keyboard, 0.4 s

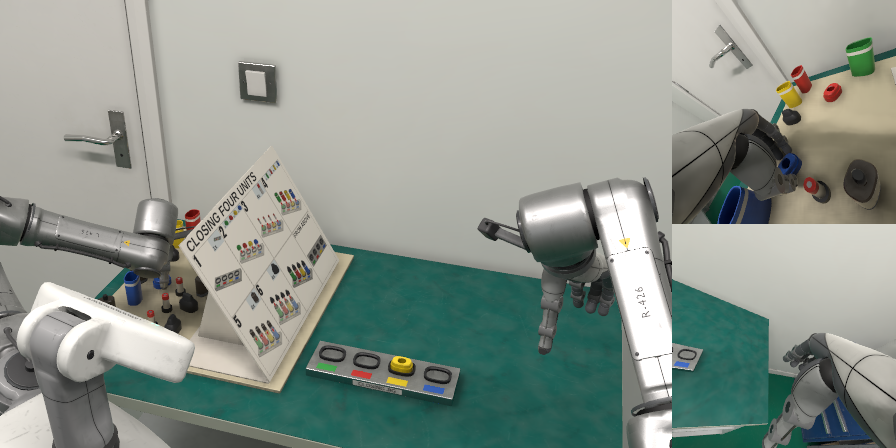R 307 641 842, 0 100 0, 68 0 73, 104, tips 9 -10 133, 25 112 135, 7 113 135, -11 113 131. L -369 929 1374, -2 100 4, 42 4 -91, 30, tips 15 -28 134, 26 -74 135, 7 -74 135, -11 -43 71. Base. Camera 959, 0 50 86, 100 0 0

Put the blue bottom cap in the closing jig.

L> x5 thumb 0 2 0 index 0 -2 0 middle 0 6 0
